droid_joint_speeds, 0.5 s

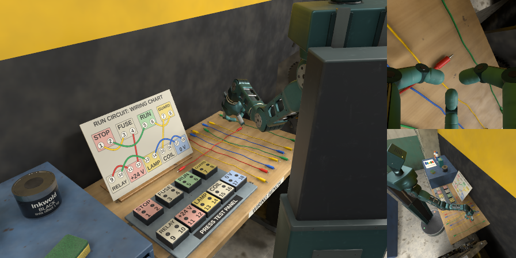R joints -16 39 64 12 -71 109, 668 127 64, 36 -34 -87, -28 -93 25, 24, tips 0 -20 136, 18 10 136, -18 10 136. Torso joints 683. Base. Camera -655 310 757, 87 3 -48, 1 -100 -4

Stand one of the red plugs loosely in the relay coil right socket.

[0.07, 0.07, -0.41, 0.16, 0.29, -0.35, 0.84, 0.000, 0.000, 0.000, 0.000, 0.000, 0.000, 0.000, 0.000, 0.000, 0.000, 0.000, 0.000, 0.000]
